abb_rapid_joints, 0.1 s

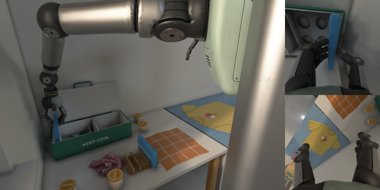R joints 132 -15 -131 73 -49 53 93, 550 103 460, 0 0 -100, 0 100 0, 126, tips 0 -75 145, 23 74 147, 0 74 147, -23 74 147. L joints 61 99 -102 64 -48 15 13, 201 835 181, 4 13 -99, -65 76 8, 17, tips 0 17 144, 23 -17 146, 0 -17 146, -23 -17 146. Torso joints 888. Base. Camera -415 216 573, 92 22 -34, 22 -97 -3
T_ROB_R: MoveAbsJ [131.8,-15.0,-130.7,72.6,-48.7,53.0,92.7], vmax, fine, tool0;
T_ROB_R: g_MoveTo 126.1;
T_ROB_R: Set_thumb [0.0,-75.3,145.1];
T_ROB_R: Set_index [23.0,73.6,146.7];
T_ROB_R: Set_middle [0.0,73.6,146.7];
T_ROB_R: Set_ring [-23.0,73.6,146.7];
T_ROB_L: MoveAbsJ [60.5,99.4,-101.9,63.7,-47.9,15.3,12.9], vmax, fine, tool0;
T_ROB_L: g_MoveTo 16.6;
T_ROB_L: Set_thumb [0.0,16.9,143.7];
T_ROB_L: Set_index [23.0,-17.3,146.4];
T_ROB_L: Set_middle [0.0,-17.4,146.3];
T_ROB_L: Set_ring [-23.0,-17.5,146.2];
Set_torso [888.2];
Set_base [0.0,0.0,0.0];

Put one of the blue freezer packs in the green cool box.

T_ROB_R: MoveAbsJ [131.7,-15.1,-130.9,72.4,-48.7,53.1,92.7], vmax, fine, tool0;
T_ROB_L: MoveAbsJ [59.1,94.1,-101.6,55.5,-51.2,18.9,10.4], vmax, fine, tool0;
T_ROB_L: g_MoveTo 1.9;
T_ROB_L: Set_thumb [0.0,0.2,136.2];
T_ROB_L: Set_index [23.0,-7.0,143.0];
T_ROB_L: Set_middle [0.0,-7.6,142.8];
T_ROB_L: Set_ring [-23.0,-7.3,142.8];
Set_base [0.1,-0.1,0.0];
